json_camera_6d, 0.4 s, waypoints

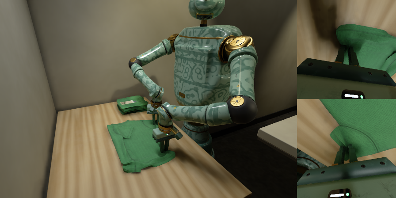R 47 151 1013, 0 92 39, -99 -4 9, 14. L 77 249 791, -2 91 41, -91 15 -37, 14. Base. Camera 560, 0 -92 -40
{"right": {"position": [0.047, 0.151, 1.013], "rotation": [-0.100, 0.388, -0.916, -0.995, -0.038, 0.093], "gripper": 0.014}, "left": {"position": [0.077, 0.249, 0.791], "rotation": [0.405, 0.382, -0.831, -0.914, 0.154, -0.375], "gripper": 0.014}, "base": [0.000, 0.000, 0.000]}

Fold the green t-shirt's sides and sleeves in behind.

{"right": {"position": [0.040, 0.153, 1.014], "rotation": [-0.108, 0.396, -0.912, -0.994, -0.043, 0.099], "gripper": 0.006}, "left": {"position": [0.072, 0.252, 0.789], "rotation": [0.405, 0.378, -0.833, -0.914, 0.160, -0.372], "gripper": 0.005}, "base": [0.000, 0.000, 0.000]}
